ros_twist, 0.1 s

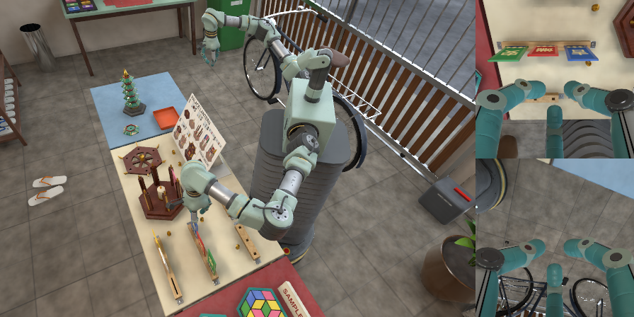R 531 -429 376, 0 0 -100, 44 -90 0, 24, tips 0 -20 147, 17 10 147, -17 10 147. L 403 476 300, 0 0 -100, 91 -41 1, 24, tips 0 20 147, 17 -10 146, -17 -10 146. Base. Camera 241 993 1241, 4 -65 -76, -99 -14 7

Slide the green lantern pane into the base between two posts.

right_twist: {linear: {x: 0.000, y: 0.000, z: 0.000}, angular: {x: 0.00, y: 0.00, z: 0.00}}
right_gripper: {position: 0.024}
right_thumb: {thumb_x: 0.000, thumb_y: 0.000, thumb_z: 0.000}
right_index: {index_x: 0.000, index_y: 0.000, index_z: 0.000}
right_middle: {middle_x: 0.000, middle_y: 0.000, middle_z: 0.000}
left_twist: {linear: {x: -0.118, y: 0.155, z: -0.123}, angular: {x: 0.00, y: 0.00, z: 0.00}}
left_gripper: {position: 0.023}
left_thumb: {thumb_x: 0.000, thumb_y: 0.000, thumb_z: 0.000}
left_index: {index_x: 0.000, index_y: 0.000, index_z: 0.000}
left_middle: {middle_x: 0.000, middle_y: 0.000, middle_z: 0.000}
cmd_vel: {linear: {x: 0.000, y: 0.000}, angular: {z: 0.00}}
